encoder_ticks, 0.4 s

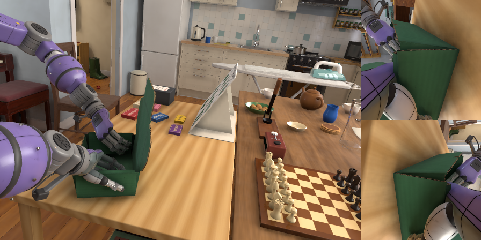R joints 83 51 -95 105 12 -22 -16, 541 -120 813, 80 -8 -59, -3 98 -17, 27, tips 18 24 125, 21 68 125, 4 66 124, -13 64 122. L joints 95 43 -107 90 14 0 -6, 578 79 812, 76 -12 -63, 17 99 2, 29, tips 15 -24 124, 21 -71 125, 4 -66 125, -12 -63 121. Torso joints 436. Base. Camera 472 -700 1230, 33 87 -36, 94 -32 11
2993,2634,972,3244,2185,1800,1871,27,18,24,125,21,68,125,4,66,124,-13,64,122,3125,2536,826,3069,2204,2043,1984,29,15,-24,124,21,-71,125,4,-66,125,-12,-63,121,436,0,0,2048

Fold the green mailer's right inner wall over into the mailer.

3079,2599,866,3233,2225,1753,1777,10,12,31,123,21,67,125,4,66,124,-13,64,122,3109,2537,843,3065,2196,2045,1977,11,14,-32,123,21,-67,124,4,-64,125,-12,-63,121,436,0,0,2048
